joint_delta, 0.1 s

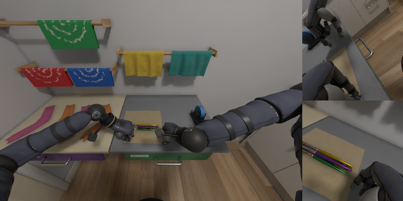R joints 106 37 -123 140 -145 66 -54, 411 -61 851, 3 29 -96, 100 -1 3, 20, tips 15 22 124, 15 71 126, 7 43 74, -10 41 66, -22 39 59. L joints 51 52 -58 115 91 -68 -38, 421 124 815, 0 -2 -100, 0 100 -2, 0, tips 14 -39 125, 16 -52 126, 7 -44 68, -9 -40 60, -21 -39 55. Torso joints 593. Base. Head 0 39. Camera 136 0 1316, 78 0 -63, 0 -100 0

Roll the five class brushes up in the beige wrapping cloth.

R504500498497503488484515t500487500i500513500m500500500r500500500l500500499 L499500500499500501498500t503480492i503519492m500500497r500499497l500499498 B500500500
